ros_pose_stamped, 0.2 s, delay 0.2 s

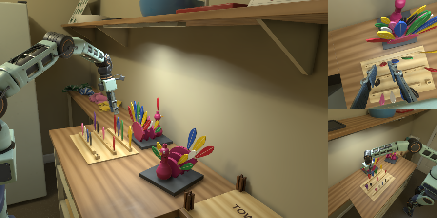R 584 443 1024, 21 1 -98, 4 -100 0, 40. Base. Camera 138 -910 1436, 47 84 -27, 87 -48 3
pose: {position: {x: 0.5845, y: 0.4429, z: 1.0242}, orientation: {x: -0.994, y: -0.018, z: -0.104, w: 0.003}}
gripper: {position: 0.0396}
base: {forward: 0.0000, left: 0.0000, turn_left: 0.000}

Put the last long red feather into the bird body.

pose: {position: {x: 0.5845, y: 0.4414, z: 0.9803}, orientation: {x: -0.995, y: -0.018, z: -0.099, w: 0.002}}
